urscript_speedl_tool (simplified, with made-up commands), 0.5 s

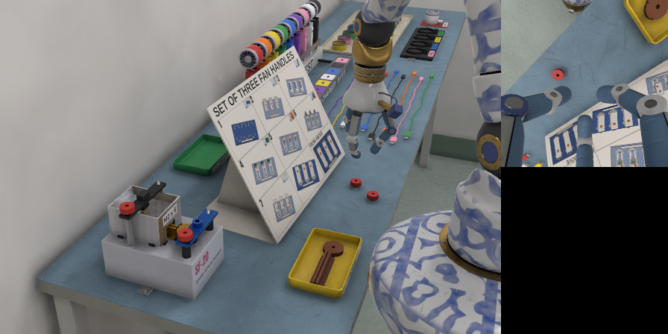R 228 561 1089, 0 100 0, -100 0 8, 33, tips 0 -25 146, 21 11 146, -21 13 147. Base. Camera 714, 0 49 87, 100 0 0

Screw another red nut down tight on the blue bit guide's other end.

speedl(in_tool([-0.063, -0.075, 0.125, 0.00, 0.01, -0.70]), a=5)
rq_move(196)
set_thumb([0.000, 0.000, 0.000])
set_index([0.000, 0.000, 0.000])
set_middle([0.000, 0.000, 0.000])
set_base([0.000, 0.000, 0.000])
